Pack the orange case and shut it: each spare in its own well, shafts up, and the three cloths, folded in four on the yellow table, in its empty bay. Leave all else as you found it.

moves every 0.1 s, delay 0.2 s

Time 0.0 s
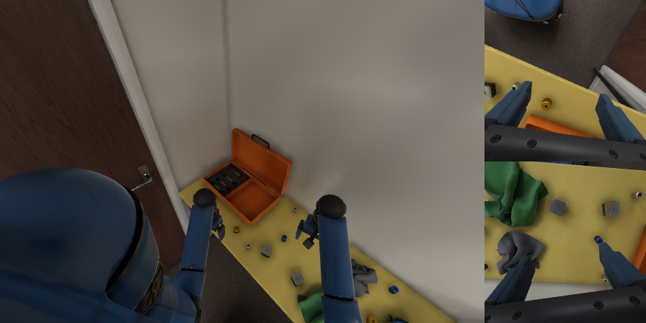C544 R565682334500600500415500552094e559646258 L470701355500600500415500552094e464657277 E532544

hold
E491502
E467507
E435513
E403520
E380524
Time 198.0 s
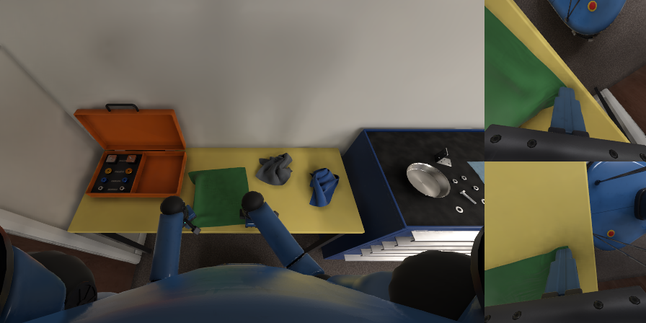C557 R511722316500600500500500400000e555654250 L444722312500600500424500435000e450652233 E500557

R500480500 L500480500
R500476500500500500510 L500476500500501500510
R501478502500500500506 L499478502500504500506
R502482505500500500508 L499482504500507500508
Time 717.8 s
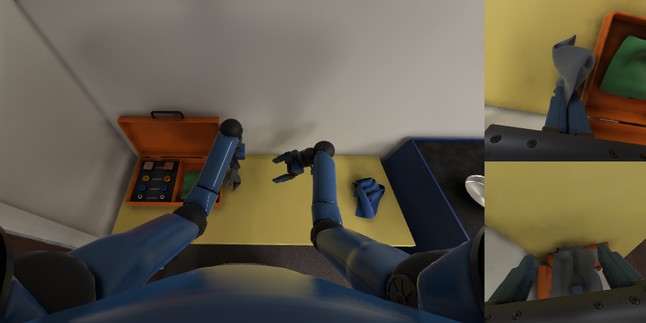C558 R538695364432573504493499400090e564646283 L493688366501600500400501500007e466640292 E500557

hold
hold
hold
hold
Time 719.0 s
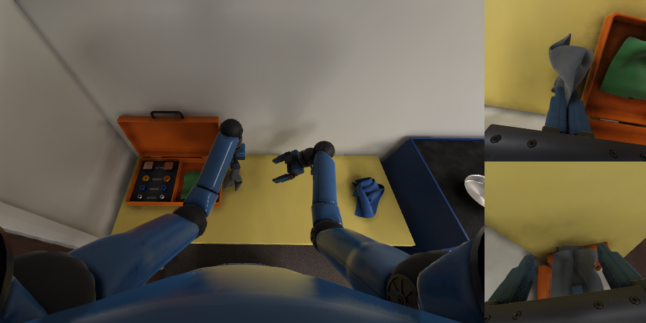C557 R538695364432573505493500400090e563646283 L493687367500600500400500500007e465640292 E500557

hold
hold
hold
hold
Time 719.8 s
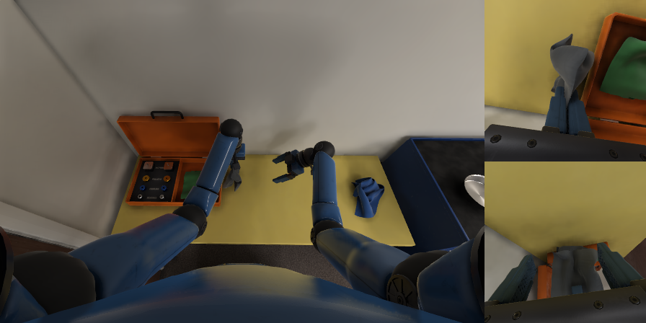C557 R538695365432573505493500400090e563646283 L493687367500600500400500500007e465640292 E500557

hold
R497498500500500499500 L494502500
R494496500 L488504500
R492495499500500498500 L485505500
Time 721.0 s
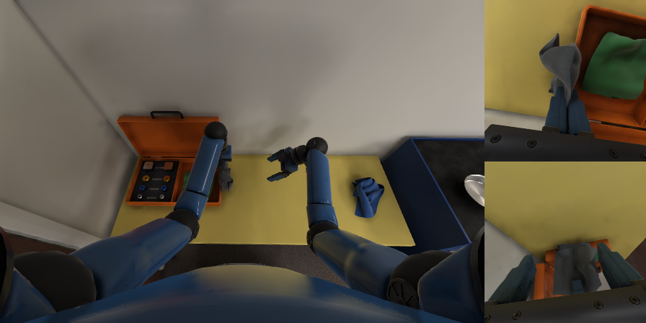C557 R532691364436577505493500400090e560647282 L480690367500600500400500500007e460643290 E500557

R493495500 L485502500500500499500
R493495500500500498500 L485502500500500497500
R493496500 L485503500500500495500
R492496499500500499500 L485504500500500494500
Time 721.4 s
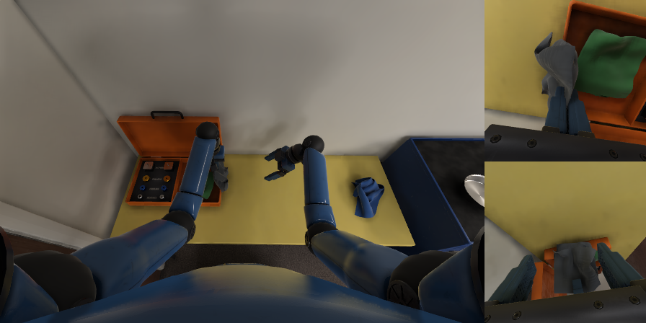C557 R528689364438578504493500400090e559647282 L472691367501600500400501499007e457643289 E500557

R492495499500500498500 L486504499500500494500
R493495500 L486504499500500494500
R493495500500500499500 L486504500500500494500
R493496500500500498500 L487505500500500494500
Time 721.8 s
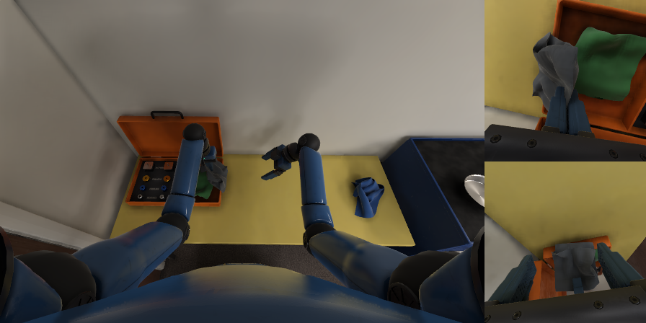C557 R525688364440580505493500400090e558647282 L466693367509600500400509500007e453644288 E500557

R494496500 L487506500500499494500
L487506500500499493500
R499499499 L488506499500500492500
L489507499500500492500
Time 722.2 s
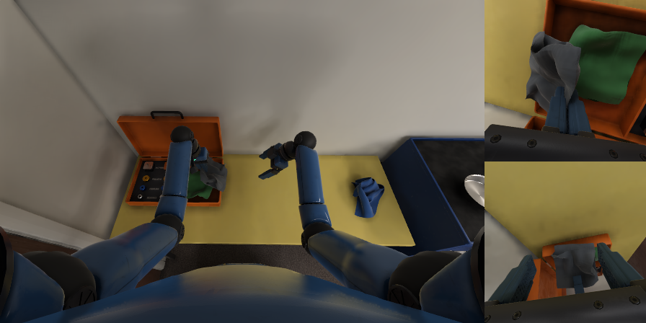C557 R522686364442581505493501400090e557647282 L459695367520598500402520499007e449645287 E500557

L489508500500500492500
L489509500500500491500
L489509500501500491500
L489509500501500491500
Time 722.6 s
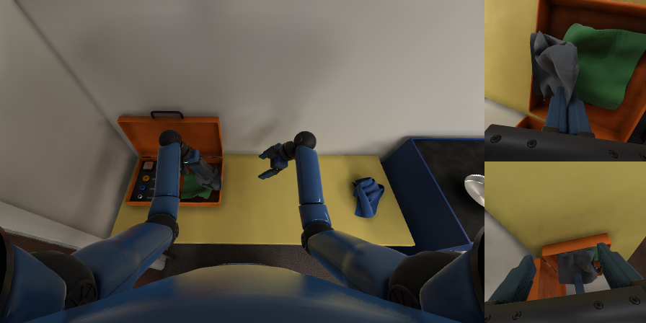C557 R522686364442581505493501400090e556647282 L454699367532595500405532499007e445645287 E500557

L490508500500500491500
L490508500500500492500
L490507500500500493500
L492507500500500493500
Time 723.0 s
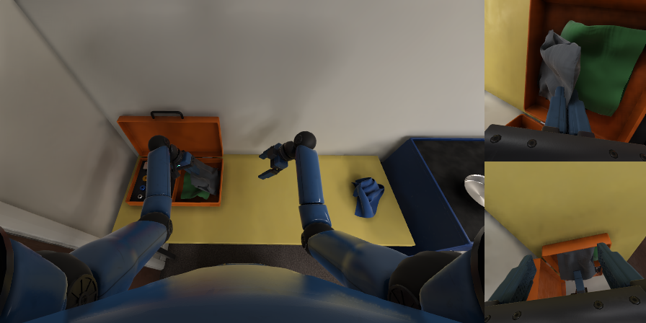C557 R522686364442581505493501400090e557647282 L450703367545589500411545500007e441644288 E500557

L493507500500500493500
L492506500500500493500
L492506500500500493500
L492507499500500494500
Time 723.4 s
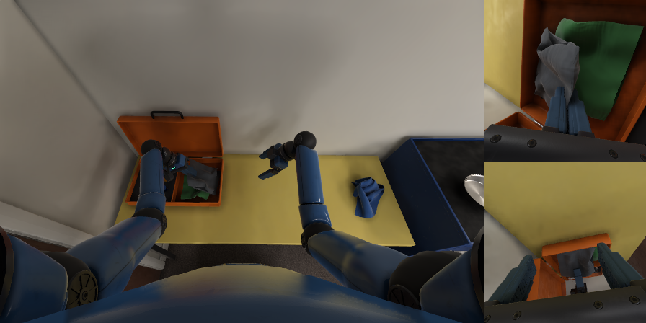C557 R522686364442581505493501400090e556647282 L446706367554584500416554500007e437642291 E500557

L492507500500500494500
L493506500500500494500
L494505500500500494500
L496503500
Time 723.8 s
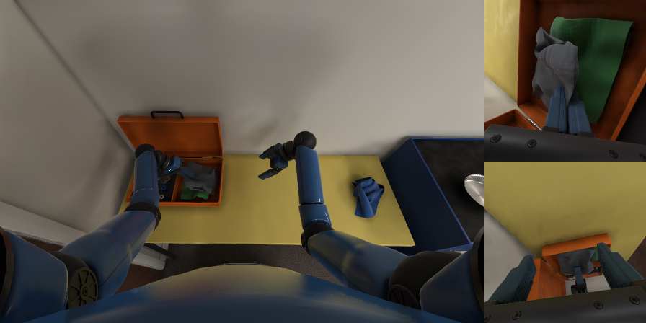C557 R522686364442581505493501400090e557647282 L443710367563578500422563500007e432639294 E500557

hold
hold
R500499500
hold
hold
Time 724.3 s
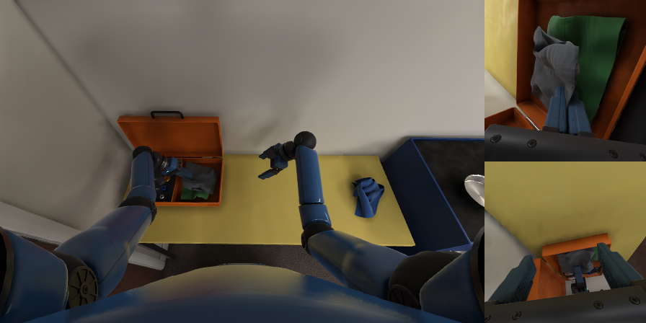C557 R522686364442581505493501400090e556647282 L441711367566575500425566500007e429637297 E500557

hold
hold
R500499500
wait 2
R500500500
L499501499500500499500
L498502499
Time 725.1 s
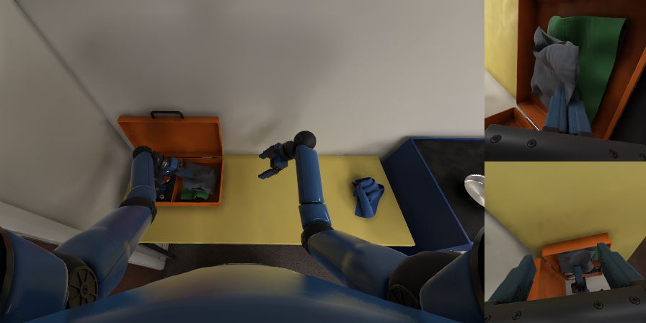C557 R522686364442581505493501400090e556647282 L441711367566575500425566500007e430637297 E500557

L497502500500500499500
L497502500500500498500
L498502499500500499512
hold
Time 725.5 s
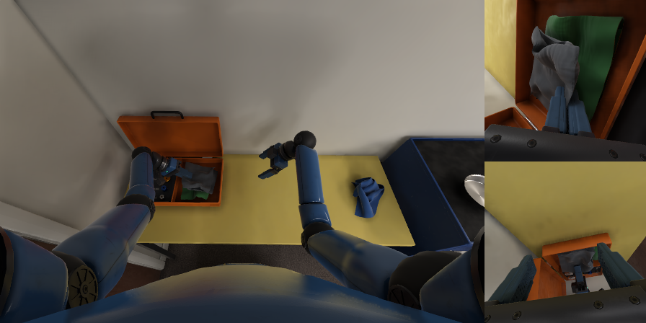C557 R522686364442581505493501400090e556647282 L440712367567574500426567500007e429636298 E500557

L500500500500500500500
L500500500
hold
hold
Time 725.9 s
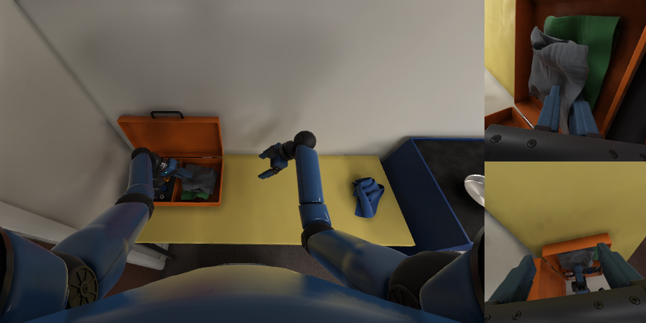C557 R522686364442581505493501400090e556647282 L440712366567574500426567500019e428635299 E500557

L498497500
L494493500
L492490499
L491489499
L491489500500500500503
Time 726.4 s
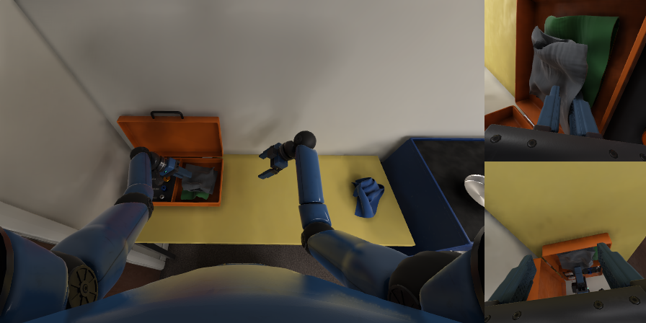C557 R522686364442581505493501400090e556647282 L439711367567574500426567500019e427635299 E500557

L491490500
L492490499
L492489500
L493490499500500502500
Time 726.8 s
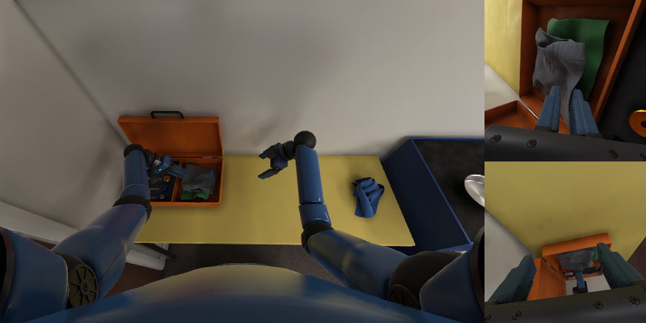C557 R522686364442581505493501400090e556647282 L435707367567574500426567500019e426635298 E500557

L493490498500500505500
L495489497500500509505
L495488497500500513500
L496488495500500514503
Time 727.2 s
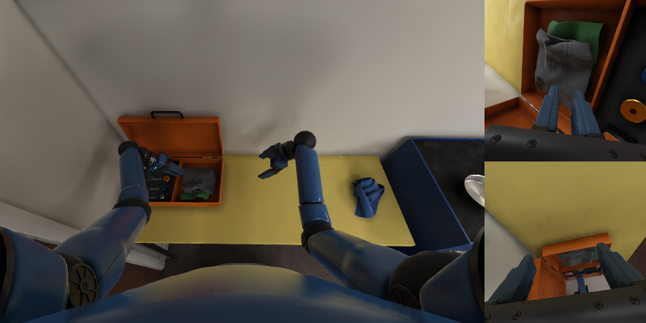C557 R522686364442581505493501400090e557647282 L431702366565576500424565500022e426637296 E500557

L496487494500500514500
L499488494500500514500
L505490494500500514500
L511492493499500513506
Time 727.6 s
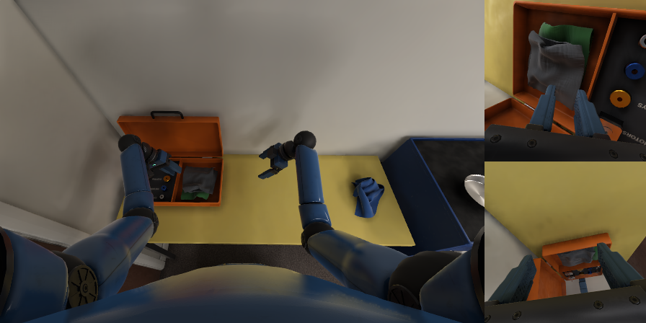C557 R522686364442581505493501400090e556647282 L429696364547588501412547499030e431642290 E500557

L517493491499500512500
L520493491500500512503
L520494491500500512500
L518494492500501511500
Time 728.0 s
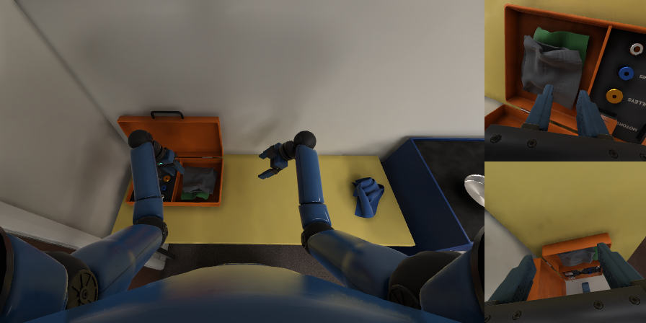C557 R522686364442581505493501400090e557647282 L433692361528596500404528499036e438645284 E500557

L514495494500501508500
L509497496500500505500
hold
hold
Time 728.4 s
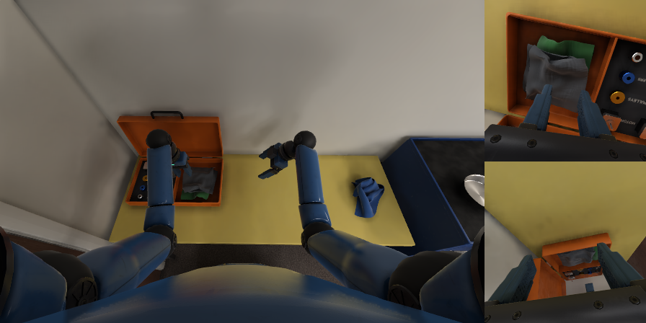C557 R522686364442581505493501400090e556647282 L441690358512599501401512500039e444648280 E500557

hold
hold
B500498500
B499490500
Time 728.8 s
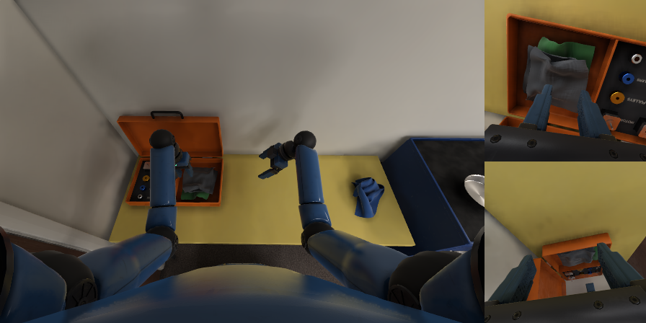C557 R522686364442581505493501400090e556647282 L442690357510599501401510500039e445648279 E500557

B497479500
B496468500
R505500499500500500500 L505498499500500501500 B495460500
B494454500
